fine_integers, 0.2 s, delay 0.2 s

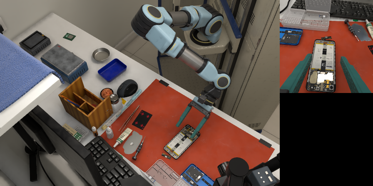R 652 -316 826, 49 -59 -64, -77 -63 0, 65. Camera 1209 -512 1892, -58 2 -81, 10 99 -5
65159,-31599,82595,23140,-10952,10813,6480

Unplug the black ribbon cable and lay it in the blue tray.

66692,-34441,79989,23143,-10942,10835,5100
